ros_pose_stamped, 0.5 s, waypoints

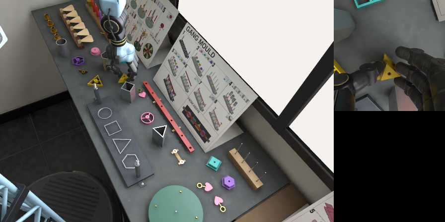R 570 -194 46, 1 -5 -100, 17 -98 5, 18, tips 0 -21 175, 30 18 177, 0 20 178, -30 20 178. Camera -172 -514 905, 57 9 -82, 23 -97 6
pose: {position: {x: 0.5705, y: -0.1943, z: 0.0463}, orientation: {x: 0.996, y: 0.086, z: 0.005, w: 0.023}}
gripper: {position: 0.0179}
thumb: {thumb_x: 0.0000, thumb_y: -0.0209, thumb_z: 0.1748}
index: {index_x: 0.0303, index_y: 0.0184, index_z: 0.1774}
middle: {middle_x: 0.0000, middle_y: 0.0203, middle_z: 0.1780}
ring: {ring_x: -0.0303, ring_y: 0.0203, ring_z: 0.1780}

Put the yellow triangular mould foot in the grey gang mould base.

pose: {position: {x: 0.5704, y: -0.1943, z: 0.0522}, orientation: {x: 0.996, y: 0.086, z: 0.004, w: 0.023}}
gripper: {position: 0.0021}
thumb: {thumb_x: 0.0000, thumb_y: -0.0144, thumb_z: 0.1728}
index: {index_x: 0.0303, index_y: 0.0150, index_z: 0.1764}
middle: {middle_x: 0.0000, middle_y: 0.0138, middle_z: 0.1760}
ring: {ring_x: -0.0303, ring_y: 0.0147, ring_z: 0.1761}
